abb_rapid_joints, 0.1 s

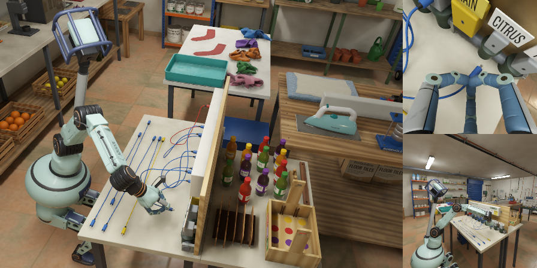R joints 45 23 74 51 65 18, 571 -312 78, 57 26 -78, 22 -96 -15, 0, tips 0 -9 133, 5 3 130, -7 7 134. Torso joints 30. Base. Camera 792 -1214 1165, -9 79 -60, 98 17 8
MoveAbsJ [45.1,23.4,73.6,51.3,65.4,17.9], vmax, fine, tool0;
g_MoveTo 0.1;
Set_thumb [0.0,-8.7,133.3];
Set_index [5.3,2.9,129.8];
Set_middle [-6.6,6.7,134.3];
Set_torso [29.6];
Set_base [0.0,0.0,0.0];

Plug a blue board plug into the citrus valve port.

MoveAbsJ [44.7,28.2,66.9,54.5,69.1,13.0], vmax, fine, tool0;
g_MoveTo 9.4;
Set_thumb [0.0,7.8,119.8];
Set_index [-11.7,-6.1,114.8];
Set_middle [15.4,-8.3,111.2];
